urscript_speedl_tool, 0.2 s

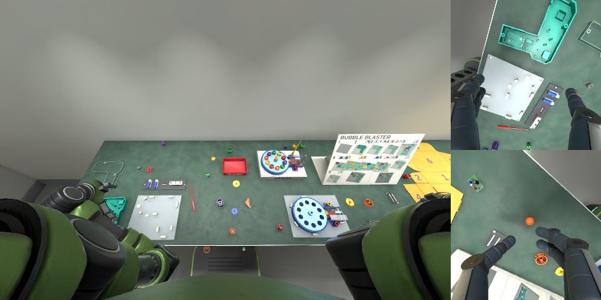R 859 727 171, -3 100 -3, -76 -4 -65, 33, tips 0 -26 146, 12 24 147, -12 24 146. L -482 651 193, 0 100 1, -34 -1 94, 126, tips 0 75 145, 12 -74 147, -12 -74 147. Base. Head 0 54. Camera 1565, 0 81 58, 100 0 0

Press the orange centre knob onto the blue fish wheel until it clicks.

speedl(in_tool([0.029, 0.024, 0.129, -0.01, 0.00, 0.04]), a=5) # right
rq_move(190) # right
set_thumb([0.000, 0.000, 0.000]) # right
set_index([0.000, 0.000, 0.000]) # right
set_middle([0.000, 0.000, 0.000]) # right
speedl(in_tool([0.002, 0.000, 0.001, 0.00, 0.00, 0.00]), a=5) # left
rq_move(0) # left
set_thumb([0.000, 0.000, 0.000]) # left
set_index([0.000, 0.000, 0.000]) # left
set_middle([0.000, 0.000, 0.000]) # left
set_base([0.000, 0.000, 0.00])
set_head([0.00, 0.00])
